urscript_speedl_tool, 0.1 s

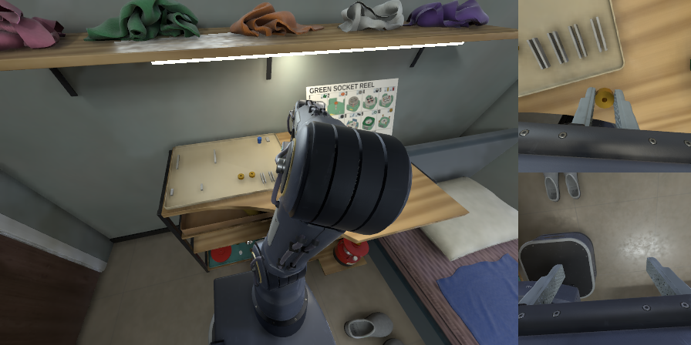R 420 467 -350, 0 100 0, 20 0 -98, 110. L 123 444 404, -1 100 0, 99 1 -14, 24. Base. Head 78 47. Camera 1309, 0 73 68, 100 0 0

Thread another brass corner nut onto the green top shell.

speedl(in_tool([0.000, 0.000, 0.000, 0.00, 0.00, 0.00]), a=5) # right
rq_move(0) # right
speedl(in_tool([-0.030, 0.216, -0.039, 0.01, -0.01, -0.38]), a=5) # left
rq_move(255) # left
set_base([0.000, 0.000, 0.00])
set_head([0.00, 0.00])
